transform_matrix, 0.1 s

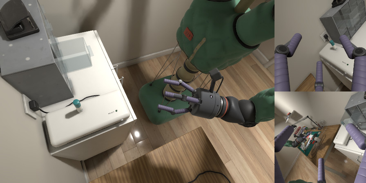R 443 -281 515, 67 74 -7, 71 -67 -23, 102. L 570 269 377, 80 -60 -5, -60 -80 -5, 80. Camera 774 385 767, -30 -35 -89, -90 42 14
right matrix: 0.219 0.705 0.674 0.443 -0.106 -0.669 0.735 -0.281 0.970 -0.233 -0.072 0.515; gripper: 0.102
left matrix: 0.010 -0.602 0.799 0.570 -0.075 -0.797 -0.599 0.269 0.997 -0.054 -0.053 0.377; gripper: 0.080

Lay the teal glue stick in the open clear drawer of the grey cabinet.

right matrix: 0.218 0.706 0.674 0.442 -0.107 -0.669 0.736 -0.281 0.970 -0.232 -0.070 0.515
left matrix: -0.120 -0.595 0.795 0.610 -0.237 -0.760 -0.605 0.244 0.964 -0.262 -0.050 0.334
